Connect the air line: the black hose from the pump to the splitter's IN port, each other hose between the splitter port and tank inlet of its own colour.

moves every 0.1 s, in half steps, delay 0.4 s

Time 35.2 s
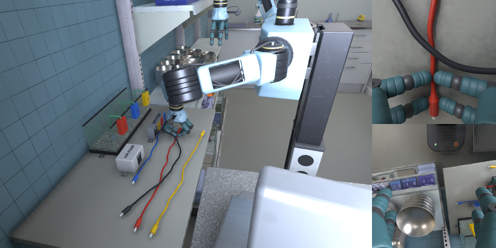C530 R534553529500600500464500407112t519434631i519566631m481566631r481434631e591503579 L483639463499600497404500527000t519507609i519490609m481487608r481514608e493555395

Lt500487488i500520481
hold
hold
L501488498
L501470498
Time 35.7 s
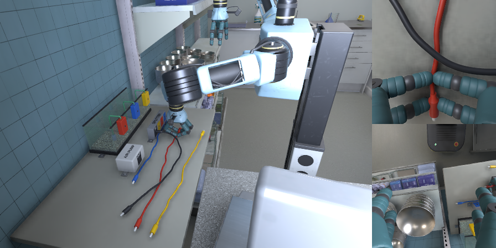C530 R534553529500600500464500407112t519434631i519566631m481566631r481434631e591503579 L483640463499600497404500527000t519506607i519492607m481489606r481511606e493555395

L499448504500490500500
L499436512500478500500
L499448519500464500500e494474513
L499466526500456500500e491484523
L498486528500450500500
L497496529500448500500
L497500529500448500500
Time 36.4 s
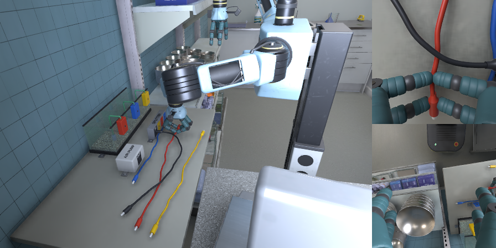C530 R534553529500600500464500407112t519434631i519566631m481566631r481434631e591503579 L482633464500600497402500520000t519506607i519492608m481489607r481511607e493552394

L497502529500448500500
L498502528500448500500
L499502526500446500500
L500502522500446500500
L499502519500446500500
